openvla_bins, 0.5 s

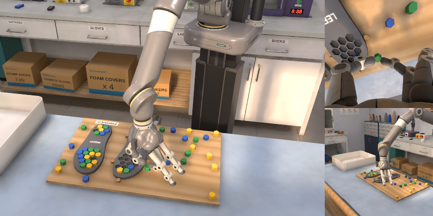R -50 203 1129, 6 85 52, 84 23 -48, 12, tips 0 -21 158, 30 116 164, 0 14 161, -30 117 163. Base. Camera 862, 1 -83 -56

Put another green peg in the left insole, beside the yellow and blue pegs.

70 116 143 131 69 97 0 128 128 128 128 128 128 128 128 128 128 128 128 128 128 128
